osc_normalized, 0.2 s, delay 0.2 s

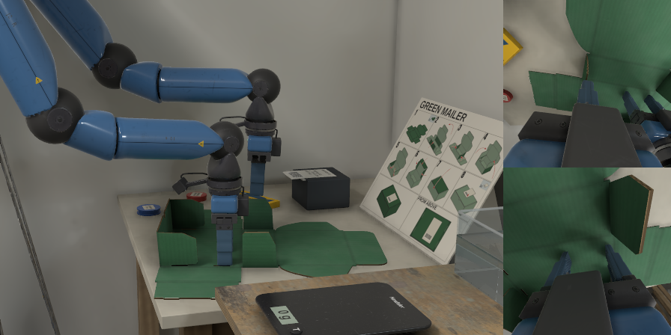R 508 -81 865, 0 0 -100, -10 -99 0, 66. L 590 85 946, -5 1 -100, -11 -99 0, 0. Base. Camera 398 -1513 1379, 11 97 -23, 99 -11 0

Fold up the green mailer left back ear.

[0.000, 0.000, 0.000, 0.000, 0.000, 0.000, -0.41, -0.002, 0.003, -0.002, -0.002, -0.004, 0.000, 0.02, 0.000, 0.000, 0.000]
